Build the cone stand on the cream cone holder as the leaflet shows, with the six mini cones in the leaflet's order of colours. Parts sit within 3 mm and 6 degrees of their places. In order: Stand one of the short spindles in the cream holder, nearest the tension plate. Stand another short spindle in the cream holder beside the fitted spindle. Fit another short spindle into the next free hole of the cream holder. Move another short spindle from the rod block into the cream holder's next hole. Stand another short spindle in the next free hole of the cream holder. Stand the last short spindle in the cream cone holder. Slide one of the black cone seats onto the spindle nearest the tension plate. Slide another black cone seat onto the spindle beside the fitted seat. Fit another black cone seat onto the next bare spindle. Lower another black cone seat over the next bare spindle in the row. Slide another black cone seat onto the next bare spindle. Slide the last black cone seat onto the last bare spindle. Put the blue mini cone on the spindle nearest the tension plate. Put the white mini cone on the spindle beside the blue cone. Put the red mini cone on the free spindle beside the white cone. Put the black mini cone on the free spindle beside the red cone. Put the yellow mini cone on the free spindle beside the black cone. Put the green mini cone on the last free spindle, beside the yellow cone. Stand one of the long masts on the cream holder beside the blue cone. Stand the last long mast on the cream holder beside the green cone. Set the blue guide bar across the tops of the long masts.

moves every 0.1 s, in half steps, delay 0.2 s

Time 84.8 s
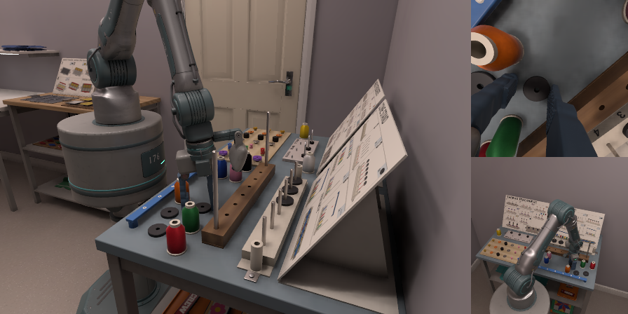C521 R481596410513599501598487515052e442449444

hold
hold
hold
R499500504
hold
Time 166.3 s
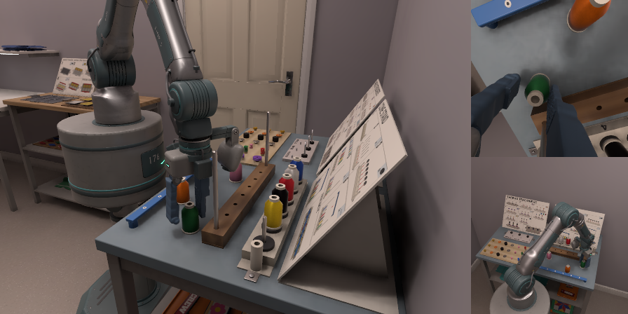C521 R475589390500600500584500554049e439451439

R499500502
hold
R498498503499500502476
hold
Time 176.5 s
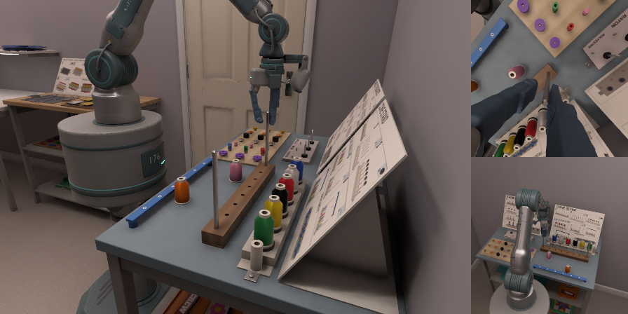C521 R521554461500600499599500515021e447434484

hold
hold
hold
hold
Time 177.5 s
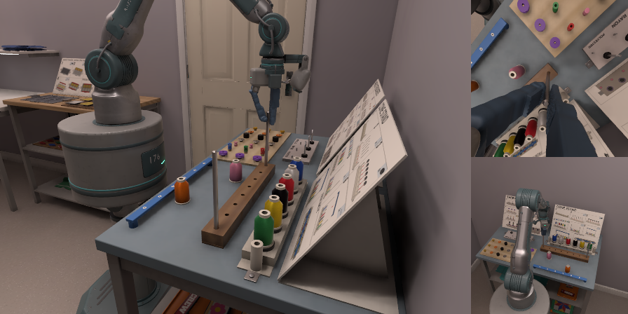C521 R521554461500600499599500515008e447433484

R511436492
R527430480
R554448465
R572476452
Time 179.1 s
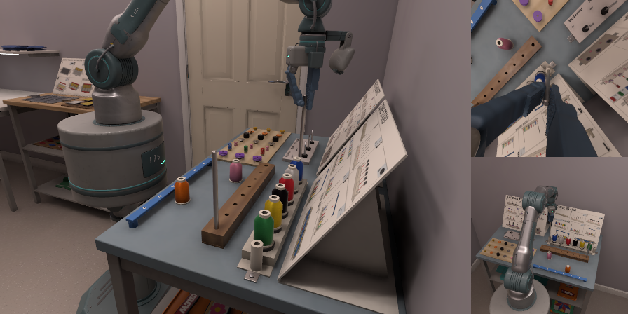C521 R544540447500600499599500515008e458444477

R498518502
R498526502
R498538502
R498544502
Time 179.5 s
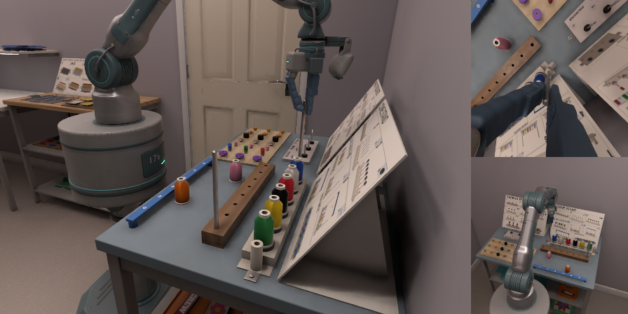C521 R544544447500600499599500515008e459445477

R498540500
R498526500
R498514502
R498508502
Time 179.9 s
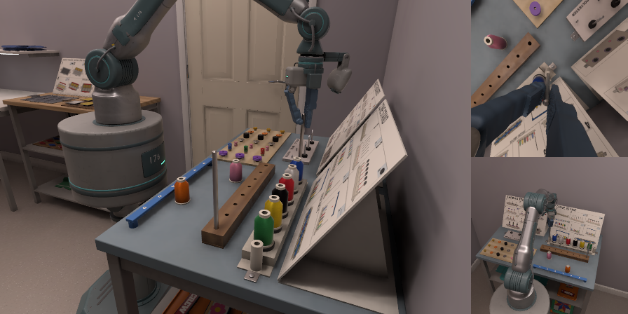C521 R544553447500600499599500515008e462447476

R498504502
hold
hold
R498500500500500500511
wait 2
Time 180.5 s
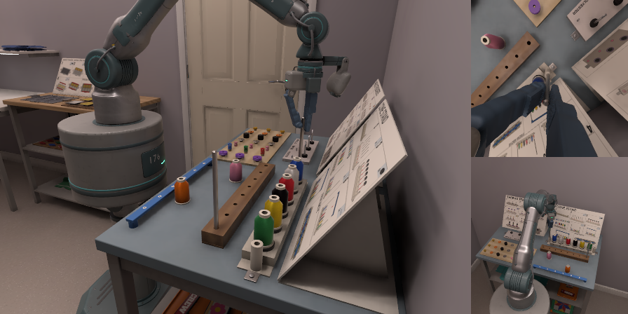C521 R544555447500600499599500515008e463448475

hold
hold
hold
R498488502
R500476502
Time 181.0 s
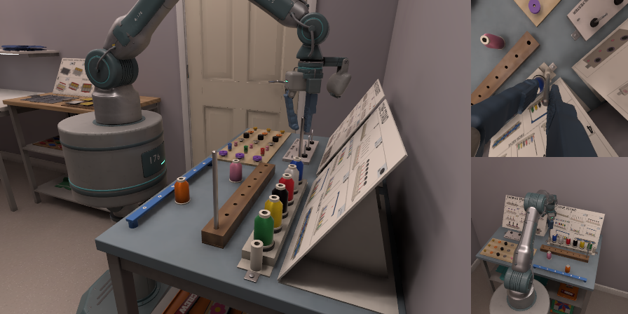C521 R544555447500600499599500515019e463448475

R502454502
R500428500
R486422484500500500503
R462438458
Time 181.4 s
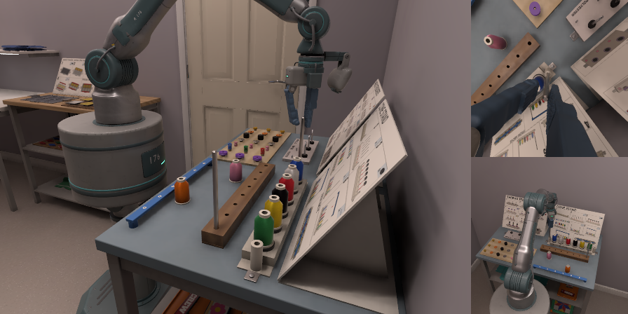C521 R544550447500600499599500515019e462447476

R445464435
R436484424
R435496422
R433498421
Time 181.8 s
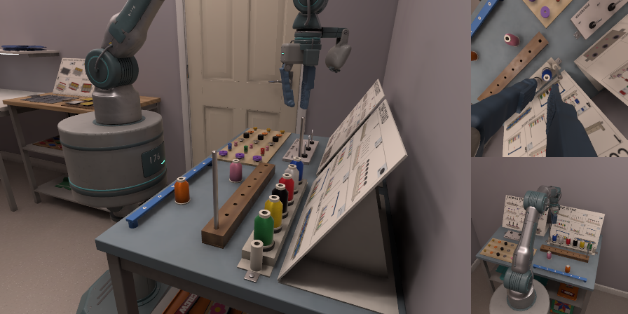C521 R537537439500600499599500515022e454441474

R433498421
R433498421
R433496421
R433496421
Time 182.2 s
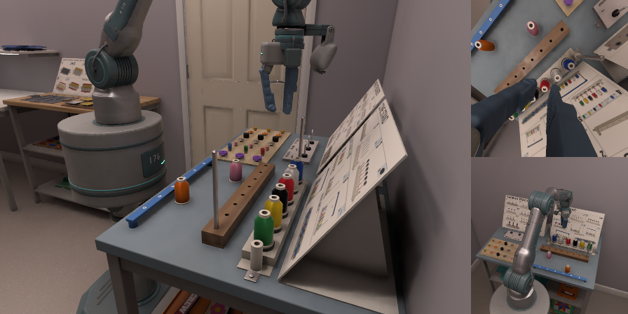C521 R523537421500600499599500515022e447438467

R433498421
R434498424
R434498424500502500500
R433496423
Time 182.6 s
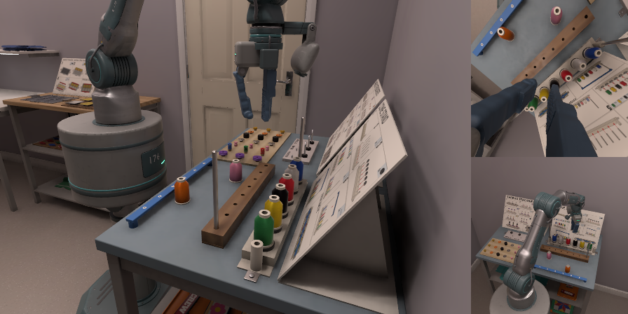C521 R509537404500600499599500515022e441437460

R434498424
R438502427
R451512445
R474522472
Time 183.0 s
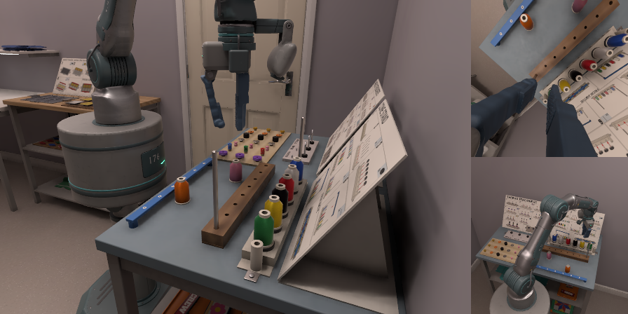C521 R495537386500600500599500514022e435438452

R491520493
hold
R498498502
hold
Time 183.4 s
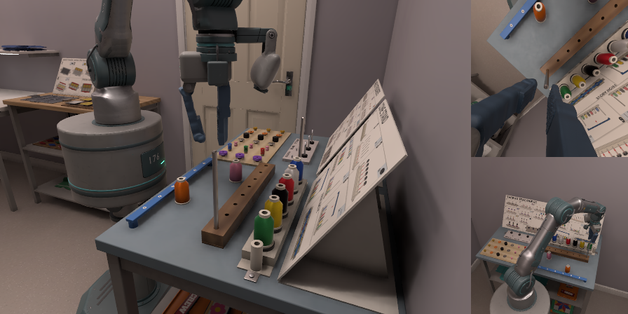C521 R488542378500600500599500514022e434441448

hold
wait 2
R499496506
hold
hold
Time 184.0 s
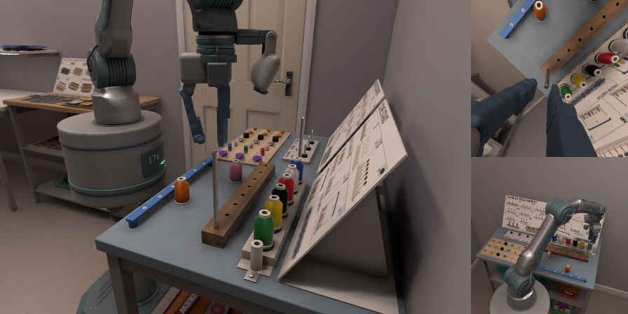C521 R488542378500600499599500514022e434441448

hold
R500508502
R500520502
R497532504
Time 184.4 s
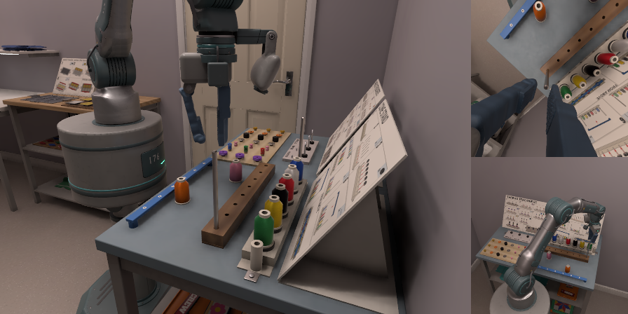C521 R488542378500600499599500514022e434441448

R497540504
R495538503
R496530501
R496520501
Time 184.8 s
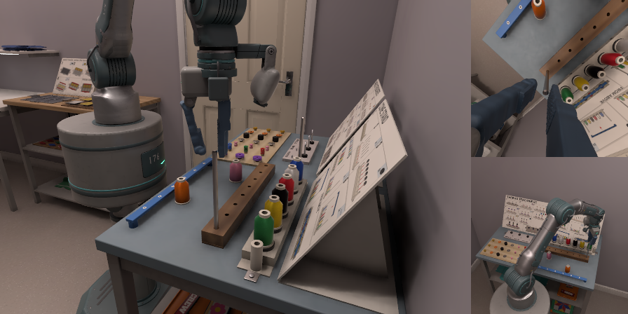C521 R488549378500600500599500514022e435443446

R495512503
R497504504
hold
hold
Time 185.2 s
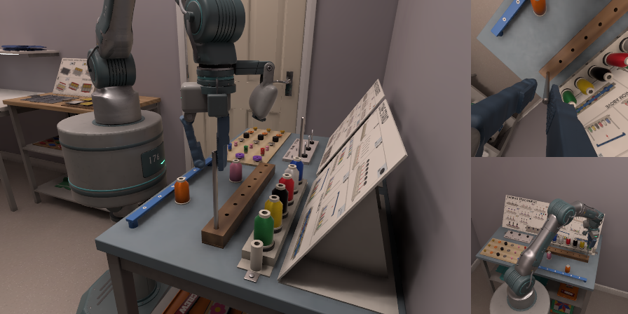C521 R487554378500600500599500514022e436444444

R498496502500498500477
hold
hold
hold
